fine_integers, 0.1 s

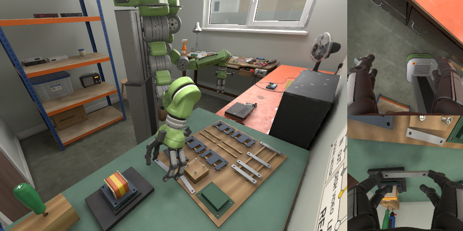R 224 -701 954, -24 -35 -90, 82 -57 0, 92, tips 18 -53 146, 18 55 146, -18 42 147, -18 -42 147. L 449 251 846, 0 0 -100, 0 -100 0, 126, tips 18 74 147, 18 -74 147, -18 -74 147, -18 74 147. Base. Camera 349 -1036 1378, -19 82 -54, 98 21 -3
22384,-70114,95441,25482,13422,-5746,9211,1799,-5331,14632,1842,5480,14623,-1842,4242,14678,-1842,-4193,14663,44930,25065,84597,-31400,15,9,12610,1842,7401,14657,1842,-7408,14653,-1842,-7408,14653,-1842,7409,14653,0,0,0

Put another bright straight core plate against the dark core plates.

16674,-72448,95839,25192,13695,-5839,7739,1799,-5031,14632,1842,4952,14630,-1842,4506,14678,-1842,-4459,14664,44922,25076,84602,-31401,15,12,12610,1842,7401,14657,1842,-7410,14652,-1842,-7410,14652,-1842,7409,14653,7,4,0
